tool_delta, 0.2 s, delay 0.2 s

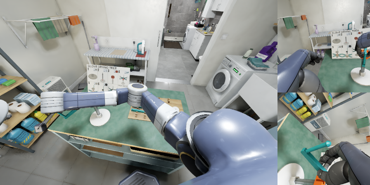R -357 427 324, 16 90 40, -89 -4 45, 4, tips 15 37 124, 24 56 126, 6 56 125, -10 43 56, -22 42 50. L -542 364 159, 43 80 42, 28 32 -90, 96, tips 15 12 123, 21 -106 124, 4 -106 125, -13 -107 122, -28 -104 102. Base. Camera 1532, 0 69 73, 100 0 0

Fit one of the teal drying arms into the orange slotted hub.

R502499508500500500496t501517494i498492497m500491496r500500500l500500500 L500500500500500500500 B500500500
